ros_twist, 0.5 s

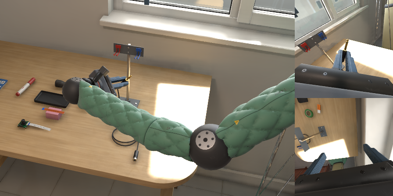R 777 -365 1223, -1 0 -100, 0 -100 0, 110. L 805 30 1050, -62 -75 -24, -54 63 -56, 11. Camera 601 1125 1831, 8 -79 -61, -99 -14 5

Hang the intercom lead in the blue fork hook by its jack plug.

right_twist: {linear: {x: 0.000, y: 0.000, z: 0.000}, angular: {x: 0.00, y: 0.00, z: 0.00}}
right_gripper: {position: 0.110}
left_twist: {linear: {x: -0.018, y: -0.070, z: 0.056}, angular: {x: 0.02, y: 0.52, z: 0.52}}
left_gripper: {position: 0.000}
